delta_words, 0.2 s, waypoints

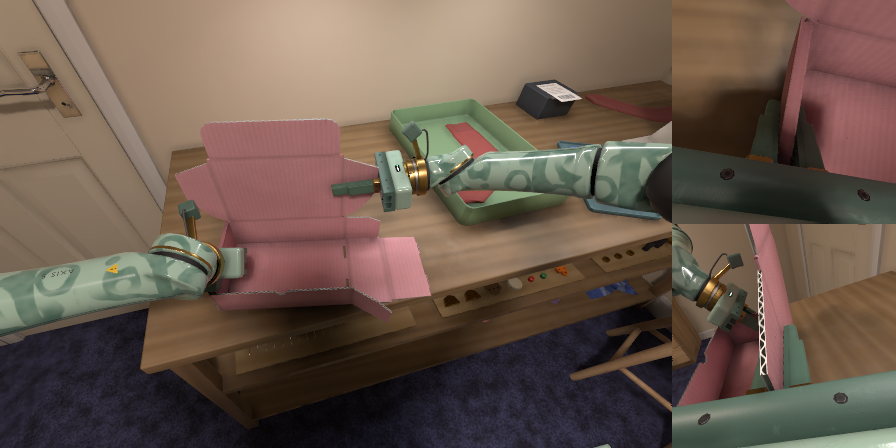R 4 367 418, -99 14 -5, -5 -1 100, 2. L -212 488 343, -7 79 61, 100 4 5, 10. Base. Head -11 48. Camera 1319, 0 75 67, 100 0 0

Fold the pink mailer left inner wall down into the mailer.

R down 12 tipnear 1 close 2 L down 17 away 2 tipleft 1 close 2 B500500500
